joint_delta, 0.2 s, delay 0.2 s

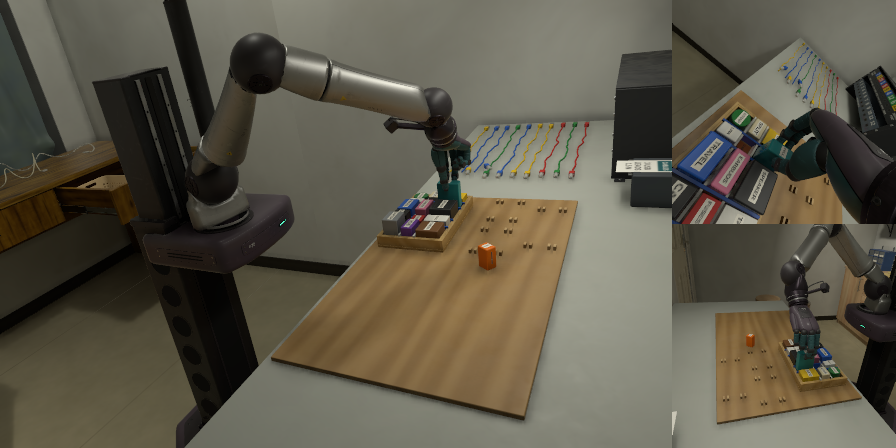R joints 15 48 55 89 -1 44 -70, 501 288 880, 0 3 -100, -7 100 3, 19, tips 15 32 125, 22 67 127, 3 65 128, -10 40 66, -21 39 60. Torso joints 578. Base. Camera 861 -785 1300, -49 77 -40, 87 47 -17

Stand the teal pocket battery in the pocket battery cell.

R498510496506496487496485t499509498i500496499m500495498r500500500l500500500
